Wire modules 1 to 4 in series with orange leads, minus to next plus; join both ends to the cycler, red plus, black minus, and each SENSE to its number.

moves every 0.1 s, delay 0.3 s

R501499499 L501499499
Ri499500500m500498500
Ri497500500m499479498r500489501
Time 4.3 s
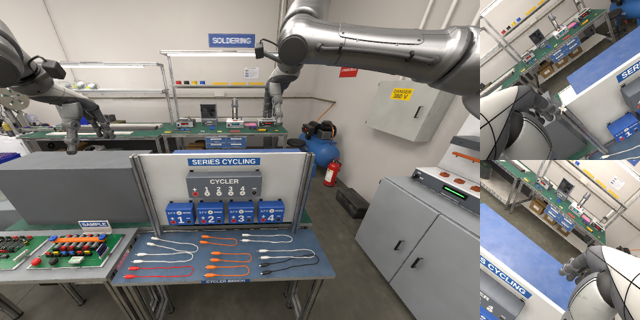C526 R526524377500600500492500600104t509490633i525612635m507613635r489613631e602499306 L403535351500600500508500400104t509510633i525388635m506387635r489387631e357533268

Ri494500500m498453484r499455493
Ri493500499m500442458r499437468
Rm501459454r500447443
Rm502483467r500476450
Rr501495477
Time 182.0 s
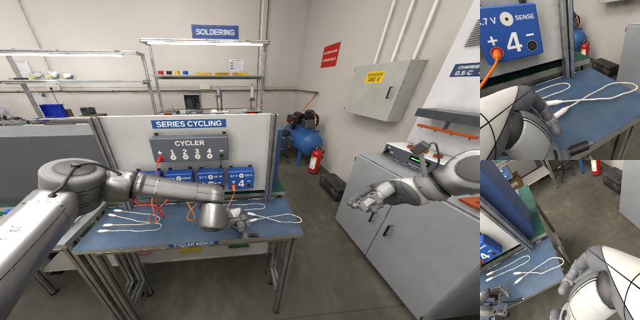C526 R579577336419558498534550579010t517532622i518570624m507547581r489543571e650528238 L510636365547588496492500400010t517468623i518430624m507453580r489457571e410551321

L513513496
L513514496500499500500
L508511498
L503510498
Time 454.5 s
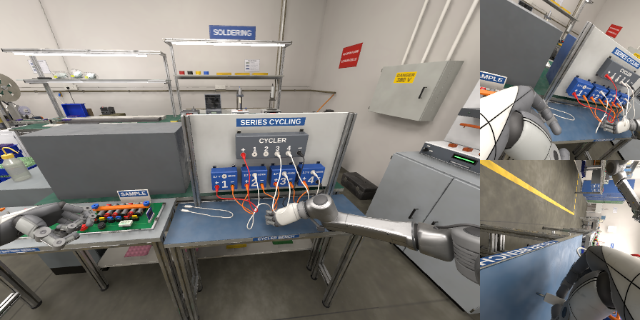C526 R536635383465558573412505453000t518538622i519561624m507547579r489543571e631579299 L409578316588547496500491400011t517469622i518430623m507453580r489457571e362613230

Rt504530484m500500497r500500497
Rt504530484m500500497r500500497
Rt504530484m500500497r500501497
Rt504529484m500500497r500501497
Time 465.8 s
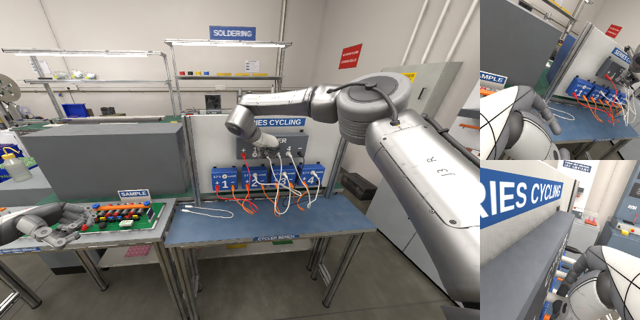C526 R530571404506592538599491505000t518542621i519562623m507549567r489547560e563511327 L410579316588547496500492400011t517469622i518430623m507453580r489457571e362613231

Rt504533482
R502500505t503527487i506473482
R502500502t501511496i502488495
R501500499499500500500t500499500i500500501
R501500498i500501500
R501499498
R501498497t500500499i500500499
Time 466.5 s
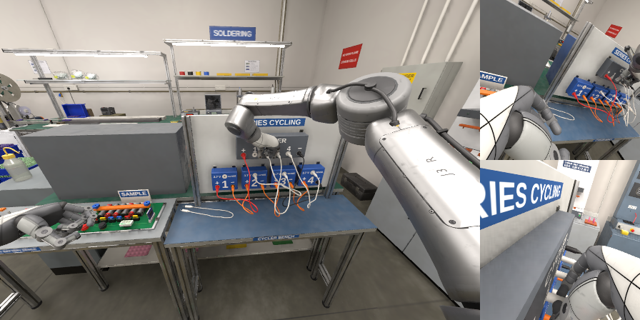C526 R530571404506592538599491505000t518541621i519562624m507549567r489547560e563511327 L410579316588547496500492400011t517469622i518430623m507453580r489457571e362613231

R501497495t500498500i500502499
R501492492t499494500i499506499m500499503r500499503
R500485487t498489501i499510499m500499506r500498506
R498478476500497501500t498487501i499510500m500499506r501497507
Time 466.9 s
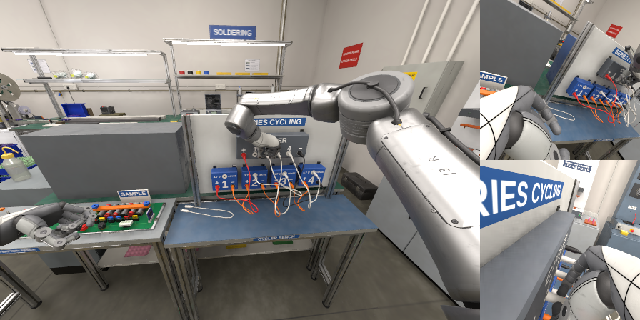C526 R530571403506593537599491505001t518539621i518565624m507549567r489547560e563510325 L410579315588547496500491400011t517469622i518430623m507453580r489457571e362613229

R495475465500492501500t498487501i499510500m500500507r501498507
R486478459500489501500t498488501i499509501m500500506
R476484457499489501500t498489505i499510505m500500505r500500503
R467496461499488501500i499508506m500500503
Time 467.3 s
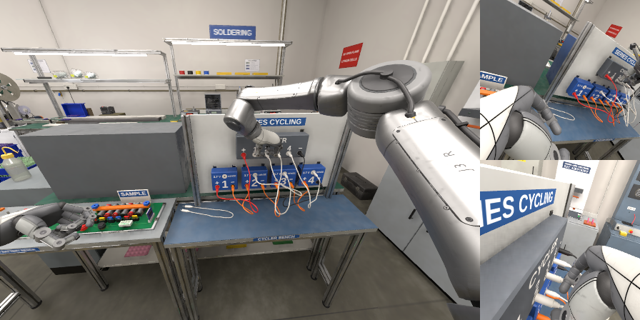C526 R530565397505592538599492507015t516529622i517574623m507547573r489544566e567505322 L410579315588547496500491400011t517469622i518430623m507453580r489457571e362613229

R461507467499488501500t499496503i500505504
R460516474499488501500
R460522479499488501500t500499501
R460527486499488501500
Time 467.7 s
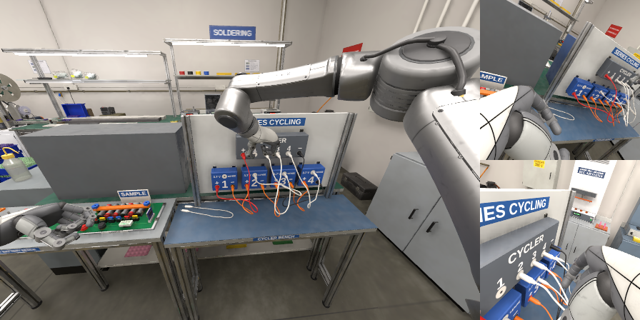C526 R517560378496592538596493526036t513515627i516588629m507547579r489544571e568497317 L409579316588547496500491400011t517469622i518430623m507453580r489457571e362613230

R461528491499488502500
R462530496499487502500t500499500
R463532501500487502500
R464533505500488502500e473520509
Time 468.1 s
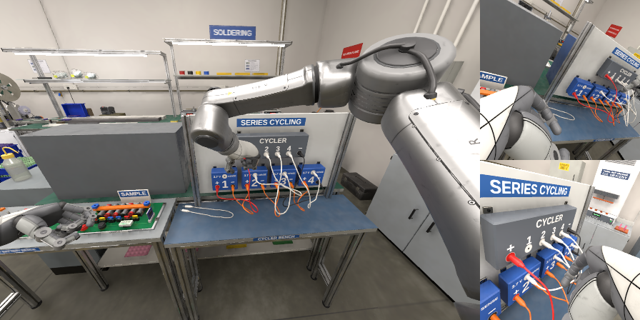C526 R498570371489593536590494543038t513514628i516588629m507547580r489544571e558501321 L410579316588547496500491400011t517469622i518430623m507453580r489457571e362613230

R464534509500488502500
R465534512500487502500
R466535513500487502500
R467535513500488502500
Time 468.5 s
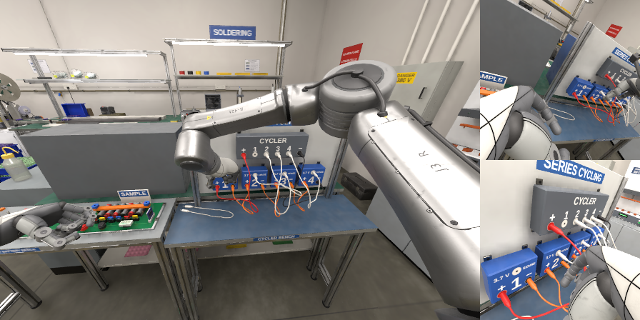C526 R483583371482593533582496557038t513513628i516588629m507547580r489544571e550508324 L410579315588547496500491400011t517469622i518430623m507453580r489457571e362613230

R467535513500488502500
R467536514500487501500
R468536514501487502500
R469536513501488502500
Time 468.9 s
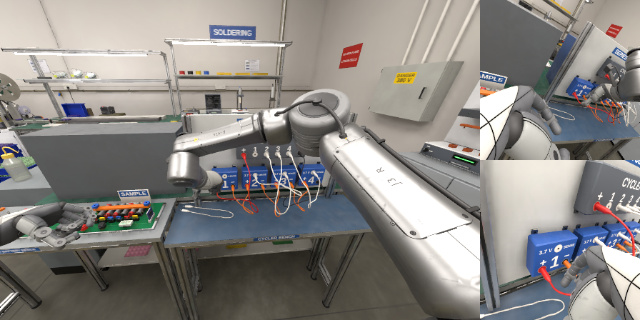C526 R465601377474593527568498573038t513513628i516588629m507547580r489544571e537523328 L410579315588547496500491400011t517469622i518430623m507453580r489457571e362613230

R470536513501488502500
R470536513501488502500
R469536512500488502500
R471531508500489502500
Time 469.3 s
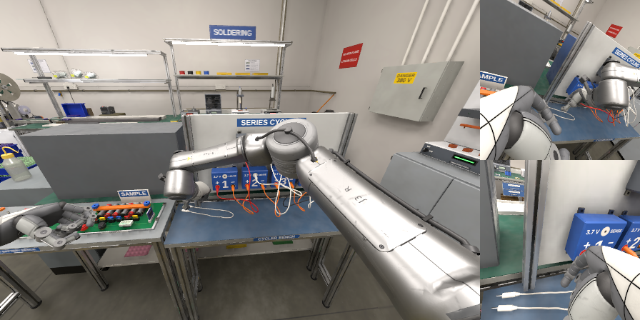C526 R452615382469593522555499583038t513513628i516588629m507547580r489544571e530534329 L410579315588547496500491400011t517469622i518430623m507453580r489457571e362613229

R475525504501491502500
R486514502
hold
hold
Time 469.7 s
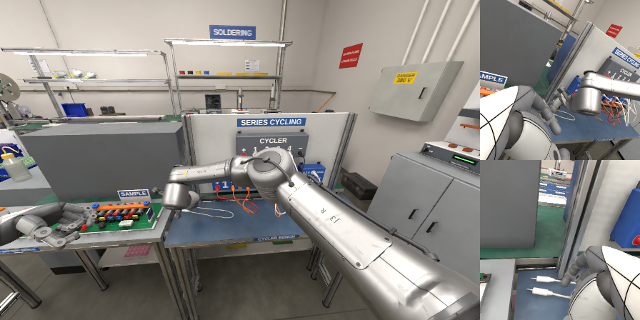C526 R438631386464592515540501592038t513513628i516588629m507547580r489544571e521549327 L410579315588547496500491400011t517469622i518430623m507453580r489457571e362613229

hold
R501499499
hold
R501499500500497497500
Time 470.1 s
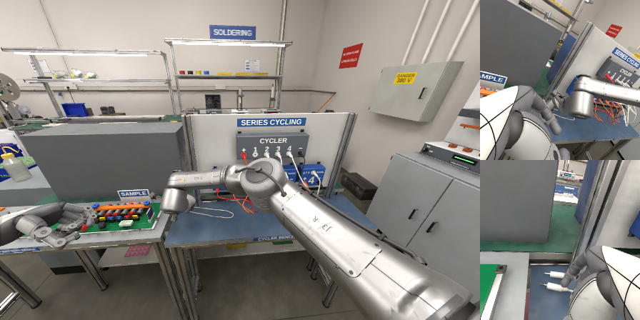C526 R434634387462592514536501593038t513513628i516588629m507547580r489544571e518554326 L410579315588547496500491400011t517469622i518430623m507453580r489457571e362613230

R502498503499492492500
R502499506498489488500
R501500507497488486500
R501502508498488486500
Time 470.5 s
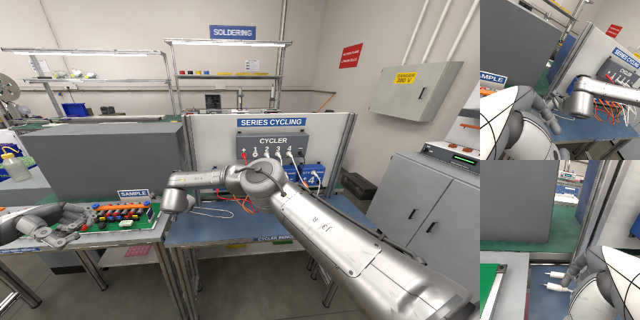C526 R434635387464592513535500594038t513513628i516588629m507547580r489544571e518554326 L410579315588547496500491400011t517469622i518430623m507453580r489457571e362613230

R501504509498488487500e483522489
R501506508498489489500
R502509505499492492500
R502508502500495495500
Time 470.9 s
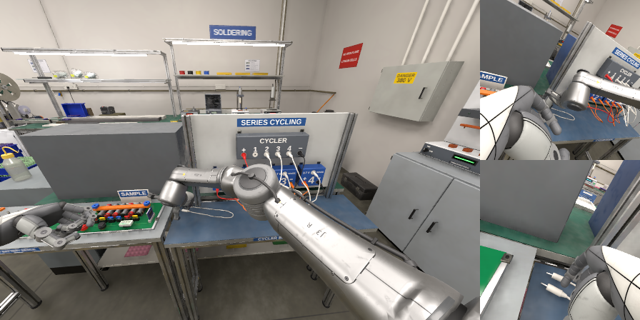C526 R434635390482598505517498598038t513513628i516588629m507547580r489544571e513557324 L410579315588547496500491400011t517469622i518430623m507453580r489457571e362613230

R502507500
R502505499
hold
hold
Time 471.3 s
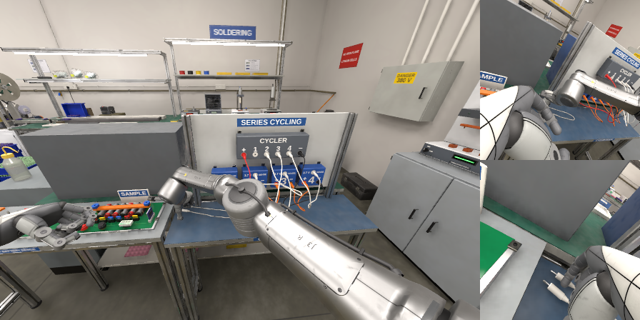C526 R435639393495600501505500600038t513513628i516588629m507547580r489544571e507565319 L410579315588547496500491400011t517469622i518430623m507453580r489457571e362613230

hold
hold
hold
R503498497
hold
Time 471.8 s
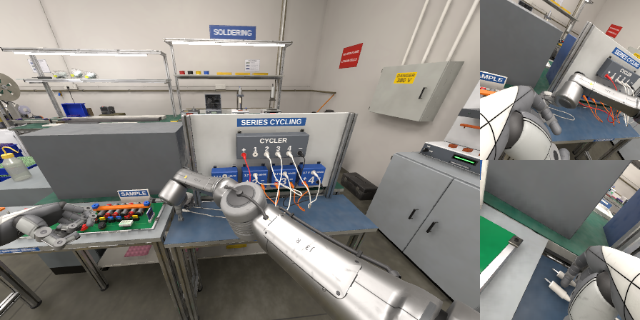C526 R435641393495600501504499600038t513513628i516588629m507547580r489544571e506566319 L410578315588547496500491400011t517469622i518430623m507453580r489457571e362613230

hold
hold
R502499497t500501499i500499499
R502500496500500501500t501504495i500495495
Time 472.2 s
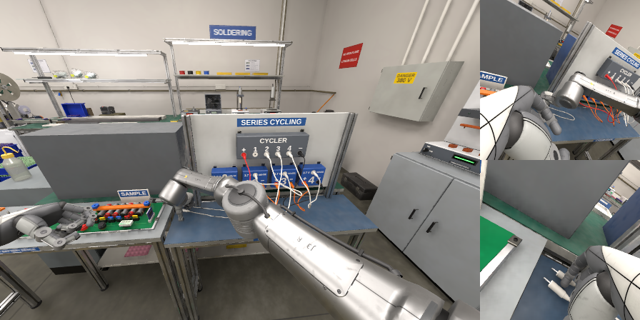C526 R435641393495600501504499600038t513513628i516588629m507547580r489544571e507565320 L410578315588547496500491400011t517469622i518430623m507453580r489457571e362613230

R502500495500499503500t502508495i500492495
R503500495500499505500t502510496i501491496
R503500495500498507500t502509498i501490498
R503500494500497508500i501490499
R503500493499497510500i500495500
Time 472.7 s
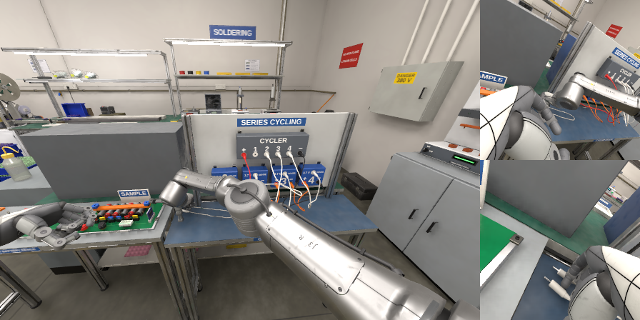C526 R435641392493600501504499600032t514518624i516583625m507547580r489544571e510565321 L410579315588547496500491400011t517469622i518430623m507453580r489457571e362613230

R503500493499497511500t500503500i500496500
R502500494499497511500t500502500
R502501495499497510500t500504500
R502501495500497509500t500501500i500500501
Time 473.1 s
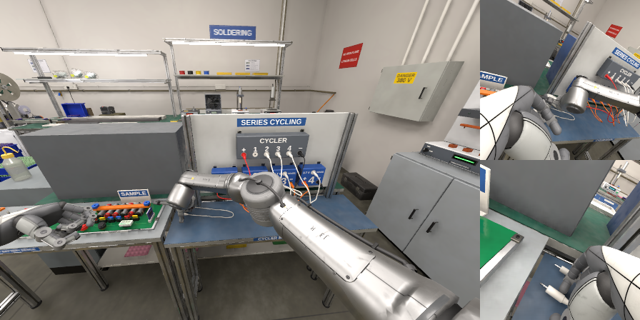C526 R436642390481598500500500600018t516526622i518572623m507547580r489544571e519563327 L410578315588547496500491400011t517469622i518430623m507453580r489457571e362613230

R502501496500498507500t500504499i501495498m500500499
R502502498500499504500t500505499i501493498m500500498r500500498
R501502498t500506499i501493498m500500497r500500497
Rt500505499i501495499m500500497r500500497
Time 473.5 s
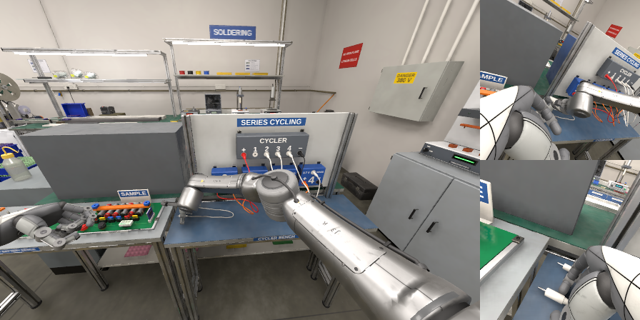C526 R435642388466594499496500600014t516529622i518571624m507547580r489544571e528563330 L410578315588547496500491400011t517469622i518430623m507453580r489457571e362613229

R501500499t500498501i499505502m500500502r500500502
Rm500500502
hold
Ri499504501m499500502
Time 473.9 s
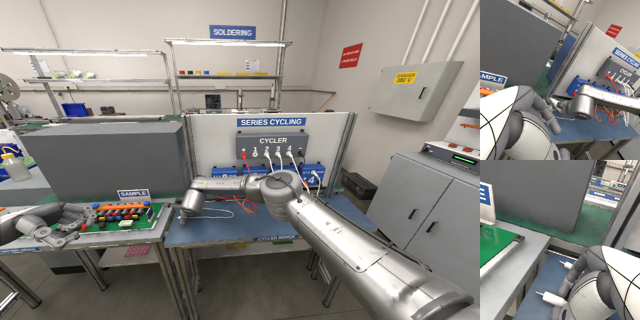C526 R435643388463593498495500600004t517535621i519564622m507547577r489544568e530564331 L410579315588547496500491400011t517469622i518430623m507453580r489457571e362613229

Rt500500501i500500501
Rt500503501i500496501
R500501498
Rt501504500i501495500
Rt501505500i501495500
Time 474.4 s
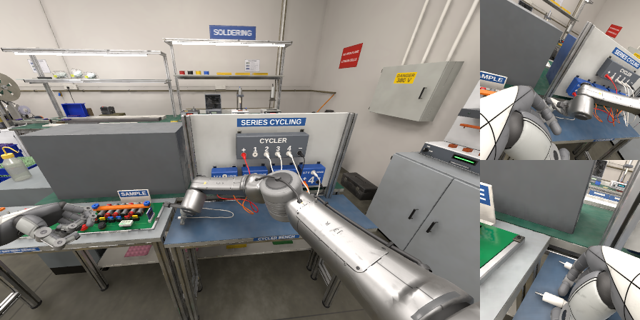C526 R435643388463593498495500600009t517533622i518568623m506547580r489544571e530564331 L410579315588547496500491400011t517469622i518430623m507453580r489457571e362613230

hold
R501500497t501504500i500498500
R503498490502499501500t500502499i500498499m500500499
R506496482506499501500t500505498i500494497m500500497r500500497
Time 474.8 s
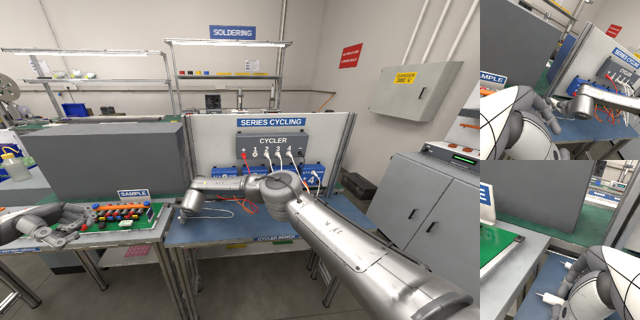C526 R435643388463593498495500600001t518538622i519563623m506547580r489544571e530564331 L410579315588547496500491400011t517469622i518430623m507453580r489457571e362613230

R509495473509498500500t500506497i501492496
R510496466511497500500t500505498i501493497m500500497r500500497
R510497462512497501500t500506498m500500497r500500497
R510498461512497501500t500507498i501493497m500500497r500500497
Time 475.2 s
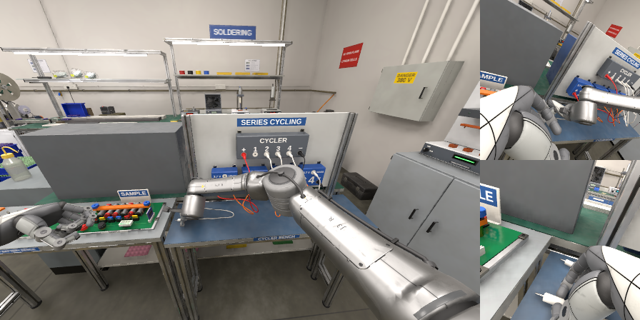C526 R436642383462592504494494600000t518539622i519562623m506547578r489544569e532561331 L410579315588547496500491400011t517469622i518430623m507453580r489457571e362613229

R510498462512497501500t500508497i501492496m500500497r500500497
R509499464512498501500t500509497m500500497r500501497
R507501471510498501500t500509497m500500497r500501497
R505502478508498501500t500509497m500500497r500501497
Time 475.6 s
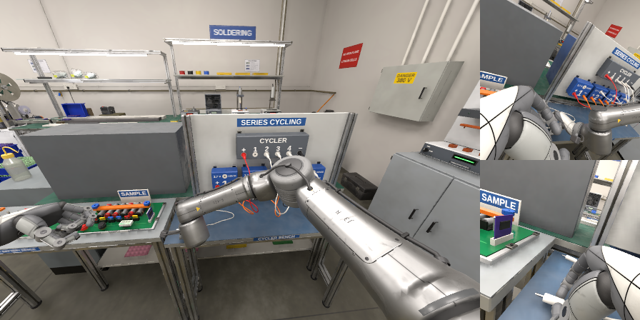C526 R441642367460590518489476596000t518539622i519561623m507547575r489544566e536555333 L410578315588547496500491400011t517469622i518430623m507453580r489457571e362613230

R503503487t500509497m500500497
R501504495t500505499i501494498m500500497r500501498
R501502499t500503499i501497499m500501498r499502499
Rt500503499m500501500r500501500
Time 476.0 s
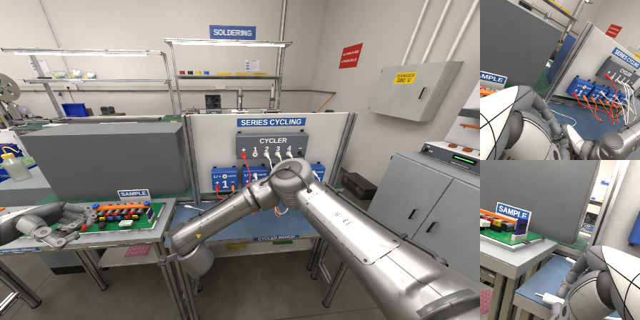C526 R443642357458586529487463592000t518539622i519561623m507547571r489545562e537557333 L410579316588547496500491400011t517469622i518430623m507453580r489457571e362613230

Rt500504499r500500501
Rt499504499m500500501
hold
hold
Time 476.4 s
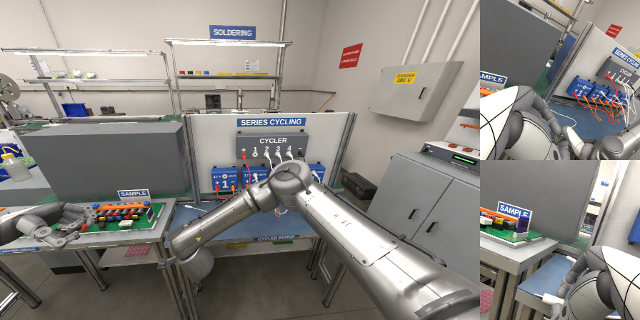C526 R443643356458586529487463592000t518538622i519562624m507548569r489546561e536558333 L410579316588547496500491400011t517469622i518430623m507453580r489457571e362613230

R500499500
R500500500
hold
hold
Rt500503499i500497499m500500501r500500501
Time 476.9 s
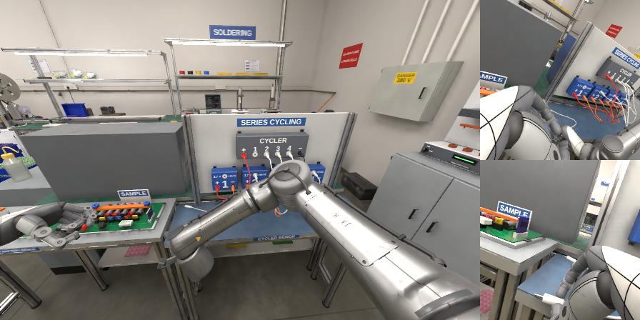C526 R443643357458586529487463592000t518538622i519562624m507548569r489546561e536558333 L410578315588547496500491400011t517469622i518430623m507453580r489457571e362613230

Rt500501500i500499500
Rt500499500i500501500m500500499r500500499
Rm500500499r500500499
Rt500499500
Rt500498500i500501500
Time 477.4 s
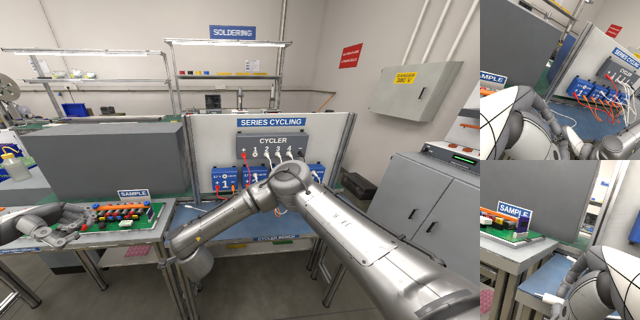C526 R443643357458586529487463592001t518538622i519563624m507548570r489546562e536558333 L410579316588547496500491400011t517469622i518430623m507453580r489457571e362613230

Rt500498500i500502500
hold
Ri500502500m500500502r500499502
R500500499i499501500m500499506r500499505
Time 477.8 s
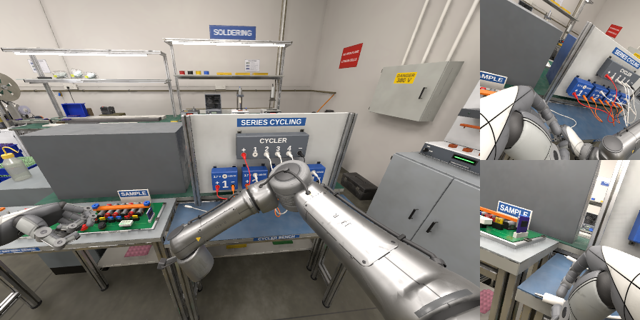C526 R443643357458586529487463592003t517537622i519564624m507548569r489546561e536558333 L410579316588547496500491400011t517469622i518430623m507453580r489457571e362613230

R500501499m500500506r500498507
R500501499m500500507r500499506
Rm500500502r500499504
Rm500500502
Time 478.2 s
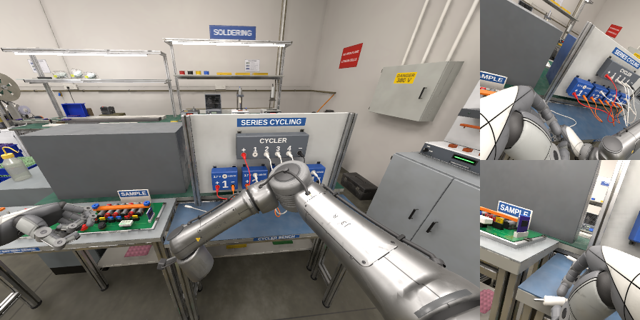C526 R443644357458586529487463592005t517536622i519566624m507547573r489545565e536558333 L410578315588547496500491400011t517469622i518430623m507453580r489457571e362613230

Rm500500502r500500502
R501499499500499500500
R501499500499493498500m500500502
R501498500497486497500m500500502
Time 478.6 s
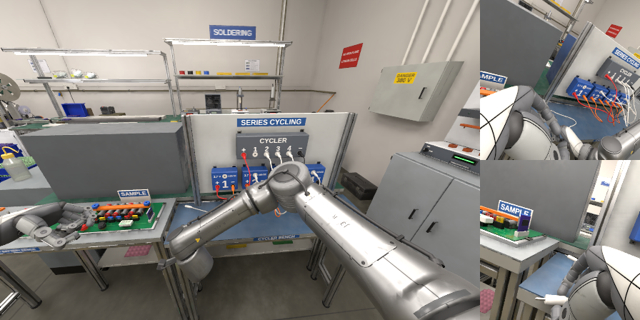C526 R442644356458586529487463592005t517536622i518566624m507547577r489543570e536559333 L410579315588547496500491400011t517469622i518430623m507453580r489457571e362613230

R502498500496483496500
R502499500496483496500
R501498500496483497500
R501498499497483497500
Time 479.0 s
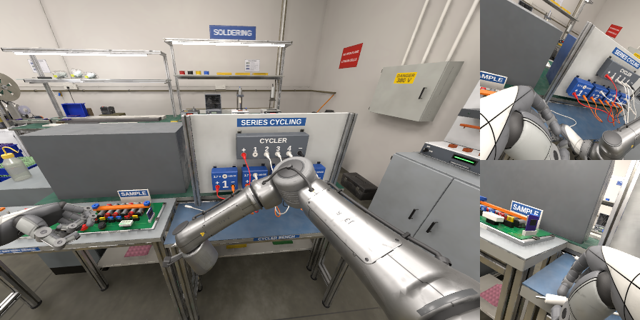C526 R442644356457588520473466590005t517536622i518566624m507547580r489544571e538556333 L410579316588547496500491400011t517469622i518430623m507453580r489457571e362613230

R501499499497486497500
R502499500497490498500e501493500
R501499500499494499500
hold
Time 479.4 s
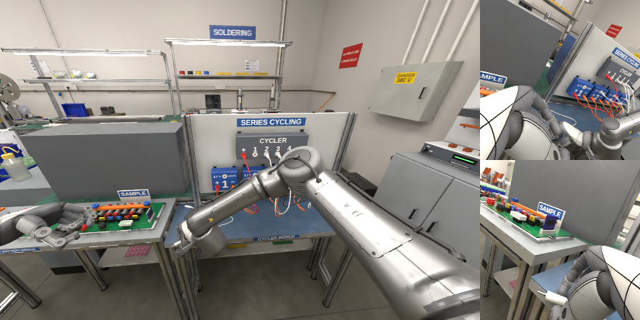C526 R442644356459591504448473581005t517536622i518567624m507547580r489544571e542548334 L410579315588547496500491400011t517469622i518430623m507453580r489457571e362613230

R501499498
hold
Rt500501500i500498500
R501500499t501504500i501495500e500504500
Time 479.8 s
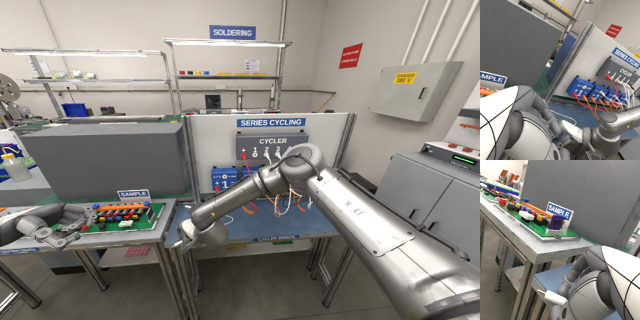C526 R443644356460592501443474578005t517536622i518566624m507547580r489544571e542547334 L410579315588547496500491400011t517469622i518430623m507453580r489457571e362613229

Re504508501
R501501499t501505500i501495500
Rt500501500i500499499
Rt501512496i502488494m500500498r500500499
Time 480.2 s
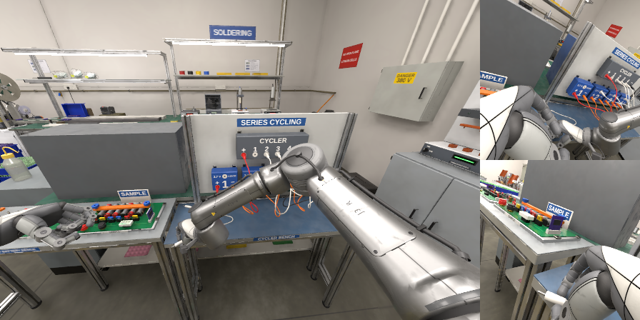C526 R443644356460592501443474578002t518538622i519565624m507547580r489544571e543547334 L410578315588547496500491400011t517469622i518430623m507453580r489457571e362613230

Rt502523489i504478486m500500496r500500497
Rt504530483i506471480
R501500499t503529484m500500497r500500497
R501499499t503529485i506472482m500500497r500500497
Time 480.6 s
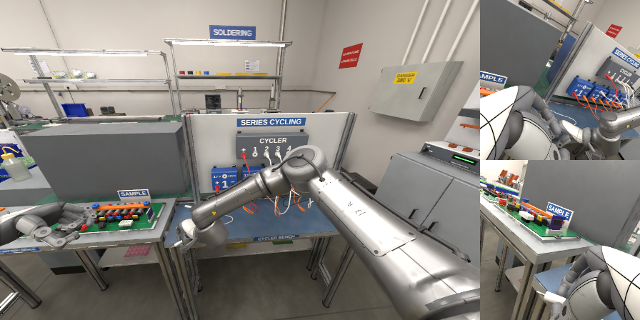C526 R442644356460592501443474578000t518540622i520563623m507547579r489544571e544549334 L410578316588547496500491400011t517469622i518430623m507453580r489457571e362613230

R501496498t503529486m500500497r500500497
R501492496t503524489i505476486m500500497r500500497
R502487495499503500500t502519492i504481490m500500497r500501497
R504482493498507501500t501514495i503486493m500500497r500501497
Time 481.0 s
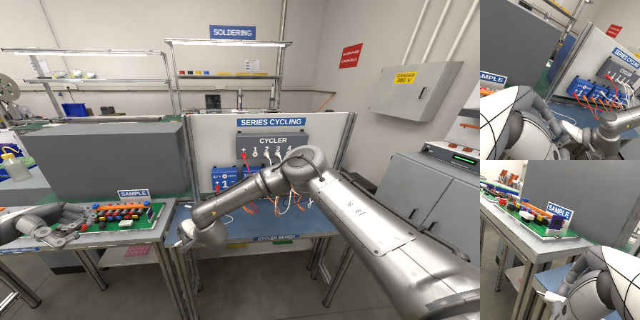C526 R442644356460592501443474578000t518541621i519562623m507547575r489544566e544549334 L410578315588547496500491400011t517469622i518430623m507453580r489457571e362613230

R506472489498510502500t501513495i503487493m500500497r500501497
R509462484498512502500t501515494i503485492m500500497r500501497
R512457480498513502500t502518492i502482490m500501498
R513455478497514502500t502521490i502479487r500502499
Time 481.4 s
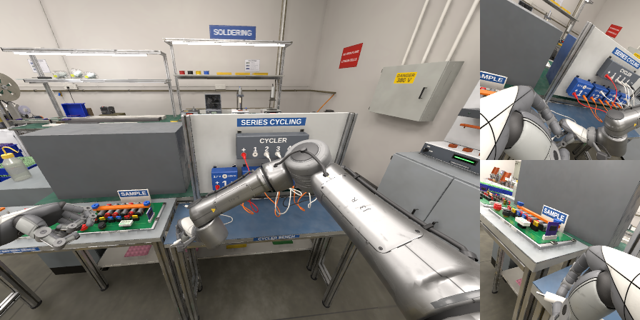C526 R444636353459591503451475584000t518540622i521562624m507547570r489545562e546543334 L410578315588547496500491400011t517469622i518430623m507453580r489457571e362613230

R514455478497514502500t503524488i503477485m500501499e504468494
R515455477497513502500t503527486i505475483e502467492
R515455477497513502500t504529484i506472480e503468491
R515455477497514502500t503529485i506472481
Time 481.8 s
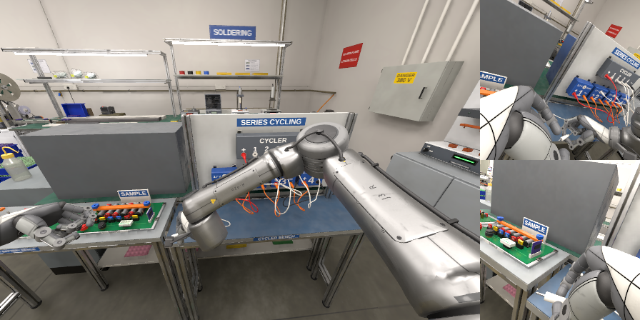C526 R448619345457590507468477592000t518541622i519562623m507548568r489546560e549534333 L410578315588547496500491400011t517469622i518430623m507453580r489457571e362613230

R515454479497514502500t503529485
R516452480497513501500t503529485
R516452481497513501500t503529485
R516452483497514502500t503529485
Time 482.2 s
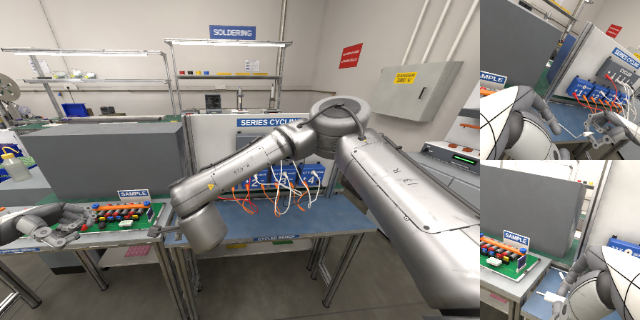C526 R455600336456589513488480597000t518541621i519562623m507548568r489547560e551520330 L410579316588547496500491400011t517469622i518430623m507453580r489457571e362613230

R516452485497514502500t503529485
R515452486497513502500t503529485e506469481
R515452485497513502500t503529485
R516452485498514502500t503529485
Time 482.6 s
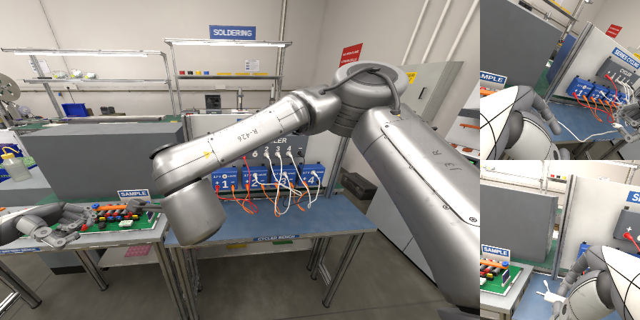C526 R462576328457588519512485598000t518541621i519562623m507548568r489547560e555503322 L410579316588547496500491400011t517469622i518430623m507453580r489457571e362613230

R517452486498514502500t503529485
R519452487497514502500t503529485
R526457490497514502500t503529485
R535465495497513502500t503529485
